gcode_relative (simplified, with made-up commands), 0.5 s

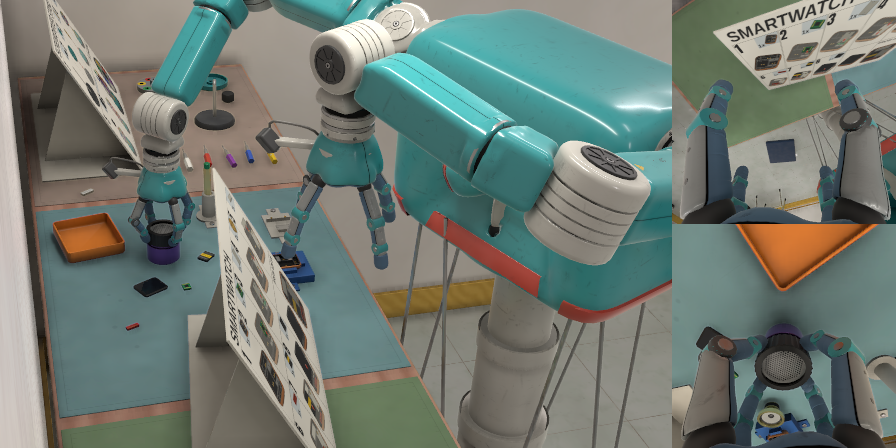R 334 -516 50, 1 0 -100, -100 0 -1, 48, tips 0 -31 122, 31 0 122, 0 30 122, -31 0 122. L 415 50 365, 0 0 -100, 0 -100 0, 126, tips 0 73 123, 73 0 123, 0 -73 123, -73 0 123. Base. Camera 1090 857 991, -55 -66 -51, -79 61 5

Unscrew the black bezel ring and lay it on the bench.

T1 G91 G1 X4.3 Y-0.4 Z9.0 A-0.1 B-0.6 C0.2 S33.5
T2 G91 G1 X0.3 Y0.0 Z-0.1
